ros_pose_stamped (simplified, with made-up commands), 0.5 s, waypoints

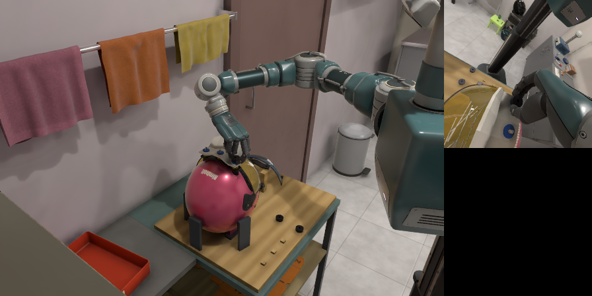R 444 -271 1083, 1 1 -100, -84 54 0, 18, tips 15 32 123, 23 64 124, 6 66 125, -10 43 56, -22 42 51. Base. Camera 308 642 1639, 17 -85 -50, -98 -19 0
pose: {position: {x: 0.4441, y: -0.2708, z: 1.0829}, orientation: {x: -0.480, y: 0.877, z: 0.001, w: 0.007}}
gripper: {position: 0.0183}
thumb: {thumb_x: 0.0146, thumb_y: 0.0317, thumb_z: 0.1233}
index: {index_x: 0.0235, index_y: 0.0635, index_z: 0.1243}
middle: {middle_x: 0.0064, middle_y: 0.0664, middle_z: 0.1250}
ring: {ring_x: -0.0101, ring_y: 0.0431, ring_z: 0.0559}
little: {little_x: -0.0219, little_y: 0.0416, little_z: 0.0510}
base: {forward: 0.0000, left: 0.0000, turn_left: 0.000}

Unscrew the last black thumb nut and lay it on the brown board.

pose: {position: {x: 0.4447, y: -0.2710, z: 1.0829}, orientation: {x: -0.626, y: 0.780, z: -0.001, w: 0.005}}
gripper: {position: 0.0043}
thumb: {thumb_x: 0.0145, thumb_y: 0.0443, thumb_z: 0.1196}
index: {index_x: 0.0224, index_y: 0.0591, index_z: 0.1231}
middle: {middle_x: 0.0061, middle_y: 0.0560, middle_z: 0.1211}
ring: {ring_x: -0.0102, ring_y: 0.0434, ring_z: 0.0557}
little: {little_x: -0.0215, little_y: 0.0416, little_z: 0.0510}
base: {forward: -0.0002, left: -0.0003, turn_left: 0.000}
